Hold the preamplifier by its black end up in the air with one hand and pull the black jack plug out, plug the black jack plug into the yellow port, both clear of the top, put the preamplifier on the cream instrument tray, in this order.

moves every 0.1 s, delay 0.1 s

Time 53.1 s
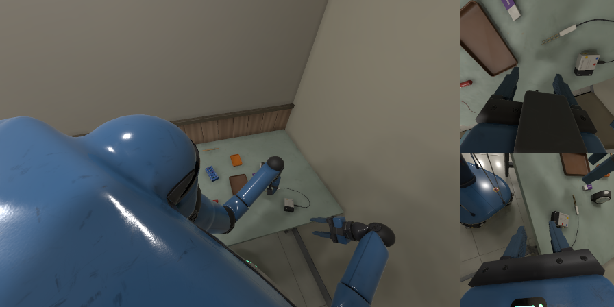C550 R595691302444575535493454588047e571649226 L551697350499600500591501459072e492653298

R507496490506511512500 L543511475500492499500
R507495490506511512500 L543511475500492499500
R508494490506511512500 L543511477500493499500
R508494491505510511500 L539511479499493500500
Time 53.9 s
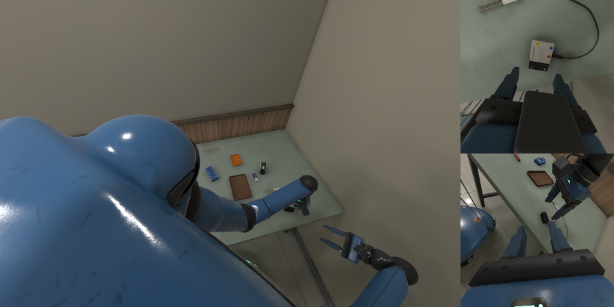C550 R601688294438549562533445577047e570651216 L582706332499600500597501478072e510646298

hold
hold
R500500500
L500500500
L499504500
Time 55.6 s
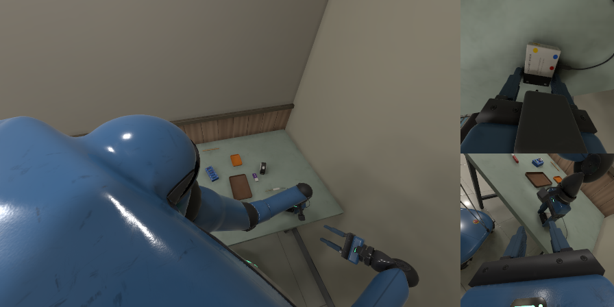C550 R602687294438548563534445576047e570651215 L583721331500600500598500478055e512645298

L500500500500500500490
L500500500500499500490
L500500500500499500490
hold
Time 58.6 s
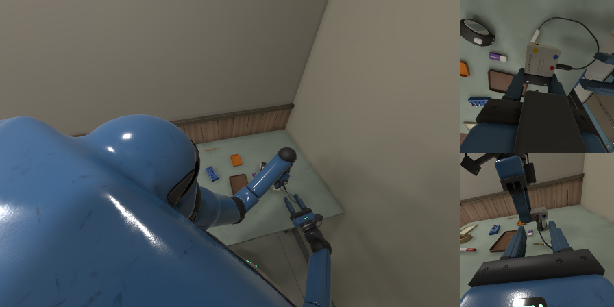C550 R574684337470500596596500530047e554655215 L560686355500600501529501404049e502648304

R496500511
R498499504
R499499501
hold
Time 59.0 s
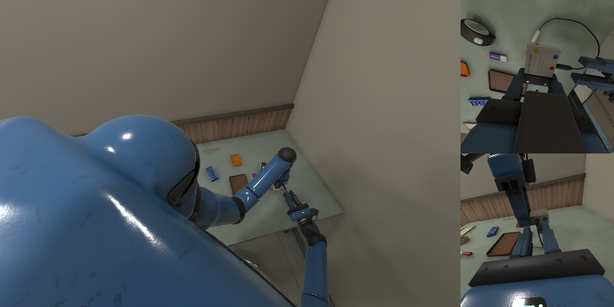C550 R573684341470500596596500530024e555654220 L560686355500600501529501404049e502648305

hold
hold
hold
R499500503
R498499507
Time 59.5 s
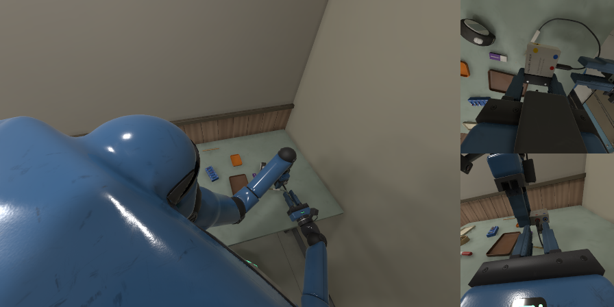C550 R573684341470500596596500530024e555654220 L560686355500600501530501404049e502648305

R497499513500499500500
R496499516
R496500513
R497500508499500500476
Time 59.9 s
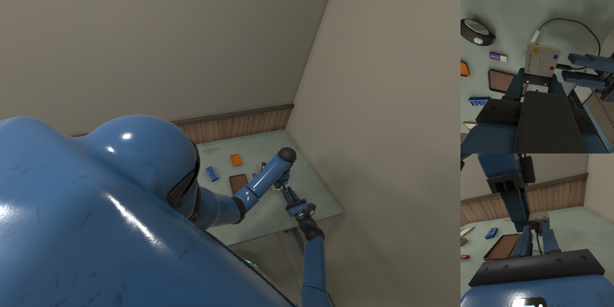C550 R571684347470500595595500530024e557652225 L560686355500600501530501404049e502648305

R498499504
R499499502
hold
hold
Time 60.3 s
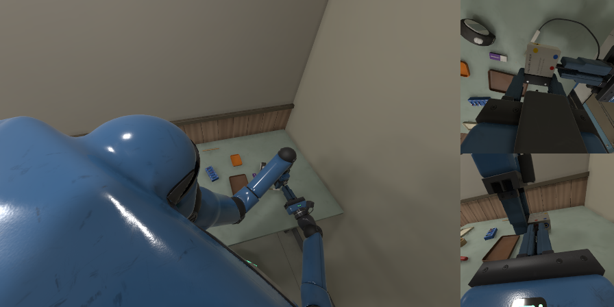C550 R571684349470500595595500530008e557652227 L560686355500600501530501404049e502648305

hold
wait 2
R500500498
R501500497
R502500494
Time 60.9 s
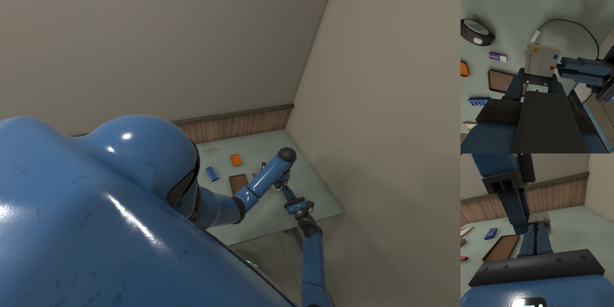C550 R571684349470500595595500530008e557652227 L560686355500600501529501404049e502648305

R503500490
R504500487
R505500484 L498499504501499500500
R506500483 L498499506501503500500
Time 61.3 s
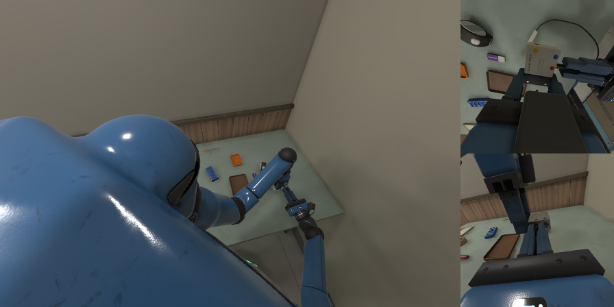C550 R572684346470501595595500530008e556652225 L560686354500600500528500404049e502648304

R506500487 L499499505501508500500
R505499493501499500500 L499499504500513500500
R504499497500498500500 L499499504500517500500
R505499498500498500500 L500499504500518500500
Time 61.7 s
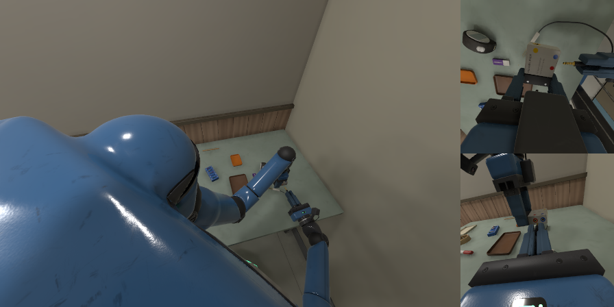C550 R574684341469500595595500531008e556653221 L560686357500600500514500401049e502648306

R504500496500498500500 L500500505500519500500
R503500495500498500500 L500500505500519500500
R503499496500498500500 L501499504500519500500
R503499497500498500500 L501498504501519500500
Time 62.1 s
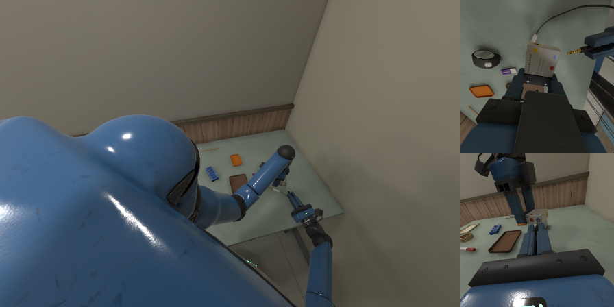C550 R576684339466500594594500534008e557653221 L560686359500600500485500401049e502647306

R502500498500498500500 L501499504500519499500
R501500499500498500500 L502500504500519499500
R501499501500498500500 L502500505500519500500
R500499502500498500500 L502499504500519500500
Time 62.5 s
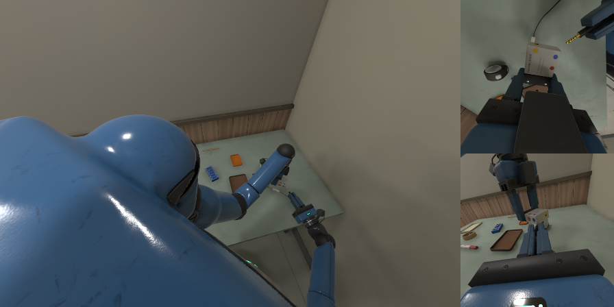C550 R577684339463500593593500537008e559653222 L561686361501600500457501410049e503646308

R499499503500498500500 L503499504500518500500
R499500503500498500500 L503499504500518500500
R499500503500498500500 L503499503500519500500
R500499504500498500500 L503499503500519499500
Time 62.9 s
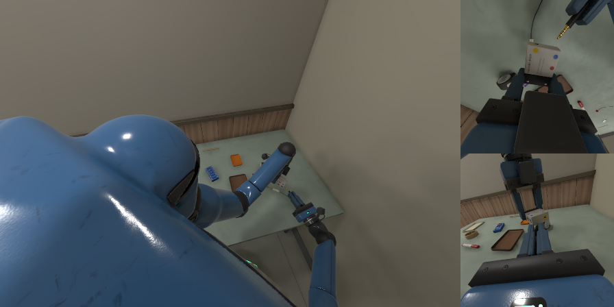C550 R577684340460500592592500540008e560652224 L562686363500600500433500426049e505645309

R500500503500498500500 L504499503500519499500
R501500502500498500500 L504499502501518500500
R502499502 L503499502501517500500
R502499501500499500500 L502499501500513500500
